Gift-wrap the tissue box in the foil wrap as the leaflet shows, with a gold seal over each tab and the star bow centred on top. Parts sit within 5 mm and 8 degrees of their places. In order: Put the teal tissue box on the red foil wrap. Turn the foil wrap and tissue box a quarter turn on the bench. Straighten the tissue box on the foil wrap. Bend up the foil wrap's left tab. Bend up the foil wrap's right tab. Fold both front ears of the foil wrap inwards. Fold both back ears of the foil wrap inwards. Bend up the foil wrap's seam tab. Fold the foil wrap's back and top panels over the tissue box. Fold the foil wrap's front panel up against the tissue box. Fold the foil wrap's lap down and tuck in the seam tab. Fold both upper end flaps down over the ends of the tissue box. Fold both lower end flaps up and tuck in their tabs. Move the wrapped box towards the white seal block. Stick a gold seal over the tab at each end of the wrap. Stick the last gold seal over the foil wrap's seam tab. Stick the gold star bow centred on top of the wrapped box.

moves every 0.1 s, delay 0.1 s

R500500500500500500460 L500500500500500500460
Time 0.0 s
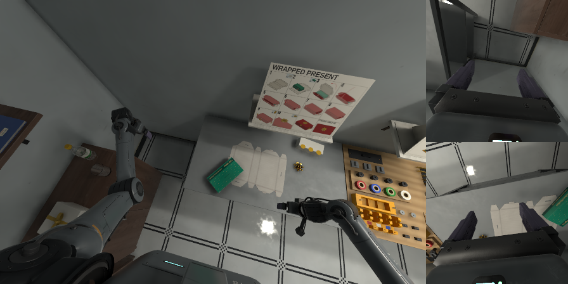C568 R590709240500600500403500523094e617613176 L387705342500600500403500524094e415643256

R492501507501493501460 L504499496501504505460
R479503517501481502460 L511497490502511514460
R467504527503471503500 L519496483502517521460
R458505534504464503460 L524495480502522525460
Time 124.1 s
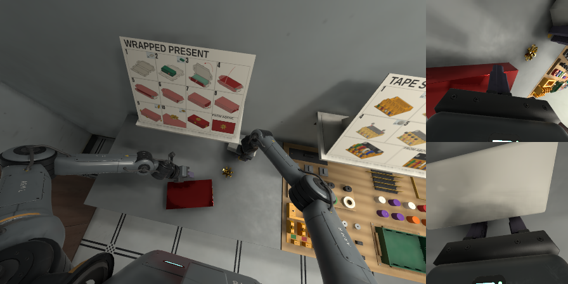C568 R537723312500600500593500462045e568620253 L466704282550587503587450506000e369601271

hold
hold
R500501500500500500497
hold
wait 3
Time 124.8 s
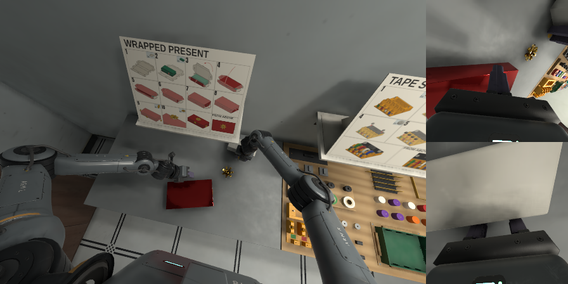C568 R537724312500600500593500462045e567621253 L466704282550587503587450506000e369601271

R500501500500500500497
hold
R500501499500500500497
hold
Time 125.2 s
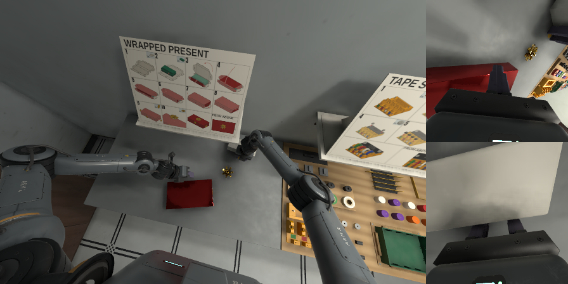C568 R537724312500600500593500462039e567620253 L466704282550587503587450506000e369601271

R500501499500500500497
hold
R500502500500500500497
hold
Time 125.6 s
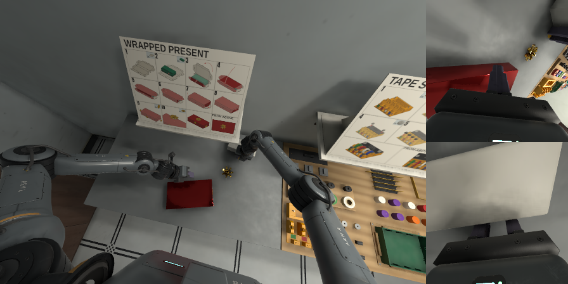C568 R537724312500600500593500462034e567621253 L466704282550587503587450506000e369601271

R499501499500501500497
hold
R500501499500500500500
hold
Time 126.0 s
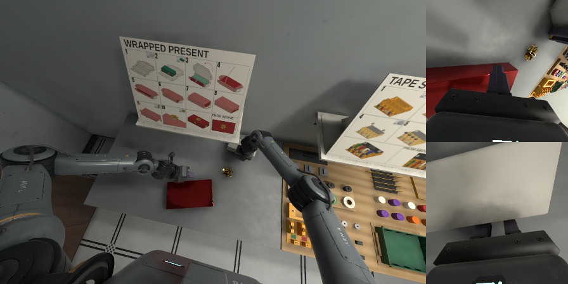C568 R537724312500600500592500462028e567621253 L466704282550587503587450506000e369601271

hold
R500500500
R500498499500500500503
R499495499
R500493498
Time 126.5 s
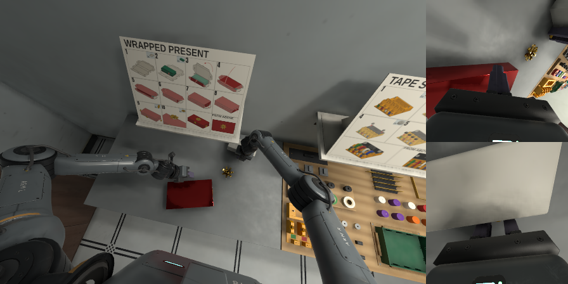C568 R537723312500600500592500462028e567621253 L466704282550587503587450506000e369601271

R501488496
R504485493
R505483492
R504485492
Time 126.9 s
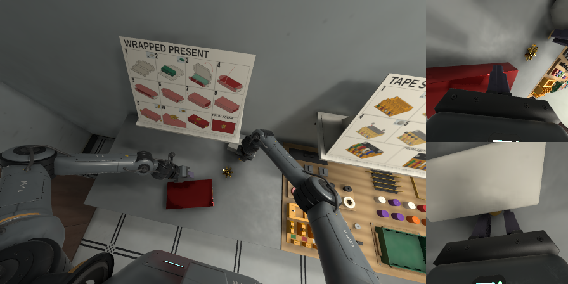C568 R538718310500600500592500462031e572620251 L466704282550587503587450506000e369601271

R502491496
R500497499
hold
hold
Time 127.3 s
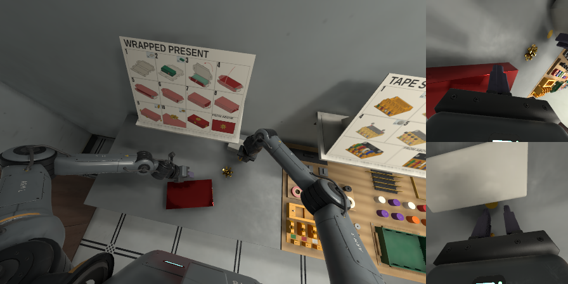C568 R539714308500600500592500462031e577620250 L466704282550587503587450506000e369601271

R499503502500500500512
R498505504
R496508506
R496510507
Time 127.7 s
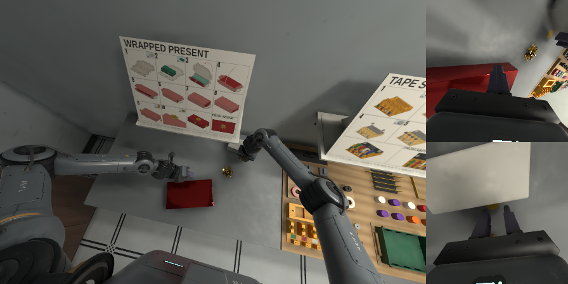C568 R538715309500600500592500462031e575620251 L466704282550587503587450506000e369601271

R497511506
R498511504
R499510502
R499508501
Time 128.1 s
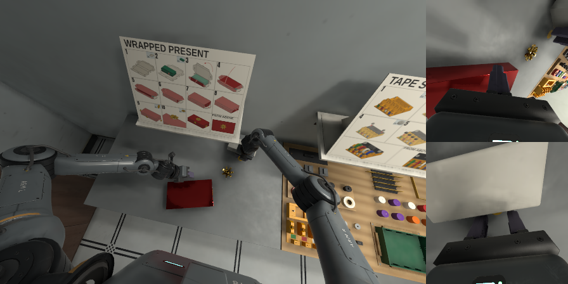C568 R537720311500600500592500462043e570620253 L466704282550587503587450506000e369601271

R500506500
R500506500
R500505500
R500503500
